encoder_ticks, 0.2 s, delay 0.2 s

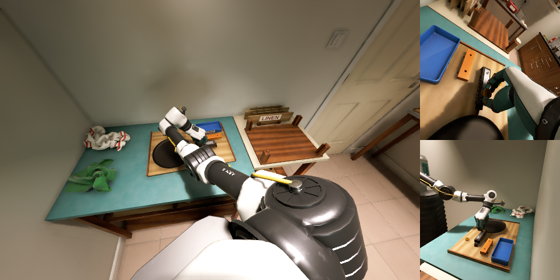R joints 50 2 37 -28 -110 126, 528 -345 875, 0 0 -100, -67 -74 0, 18, tips 15 30 124, 23 63 125, 6 62 124, -9 40 58, -21 40 53. Torso joints 391. Base. Head -38 47. Camera 63 -52 1493, 53 -42 -74, -62 -79 1
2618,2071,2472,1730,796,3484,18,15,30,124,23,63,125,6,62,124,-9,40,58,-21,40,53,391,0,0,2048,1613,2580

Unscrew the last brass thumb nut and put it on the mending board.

2517,2062,2647,1655,847,3255,3,17,45,120,22,57,123,6,58,123,-10,41,56,-21,40,52,391,0,0,2048,1615,2580
